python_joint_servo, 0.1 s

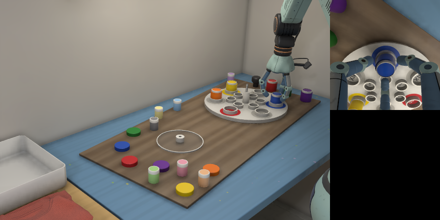R joints 45 36 93 10 43 -143, 358 -387 63, 1 0 -100, 0 100 0, 53, tips 0 -34 146, 30 17 146, -30 18 146. Torso joints 230. Base. Camera -218 971 628, 57 -71 -41, -78 -63 1
arm.servo_j([0.791, 0.634, 1.631, 0.180, 0.758, -2.488])
arm.gripper.move(0.053)
arm.move_thumb(0.000, -0.034, 0.146)
arm.move_index(0.030, 0.017, 0.146)
arm.move_middle(-0.030, 0.018, 0.146)
torso.move(0.230)
base.move(0.000, 0.000, 0.000)

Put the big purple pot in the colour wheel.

arm.servo_j([0.823, 0.609, 1.592, 0.174, 0.826, -2.507])
arm.gripper.move(0.055)
arm.move_thumb(0.000, -0.036, 0.146)
arm.move_index(0.031, 0.018, 0.146)
arm.move_middle(-0.031, 0.018, 0.146)
